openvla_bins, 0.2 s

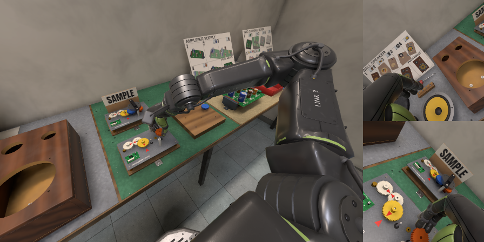R -82 35 485, 0 73 68, -77 -44 47, 24, tips 15 26 124, 24 64 125, 6 66 125, -10 42 56, -22 41 51. L -414 112 -5, 0 74 67, 55 56 -62, 96, tips 15 12 123, 21 -106 124, 4 -106 125, -13 -107 122, -28 -104 102. Base. Head -33 42. Camera 433, 0 -74 -67

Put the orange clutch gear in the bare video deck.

128 128 128 128 128 128 24 128 128 128 128 128 128 128 128 128 128 128 128 128 128 128 129 128 128 128 128 128 255 128 128 128 128 128 128 128 128 128 128 128 128 128 128 128 128 128 128 128 128
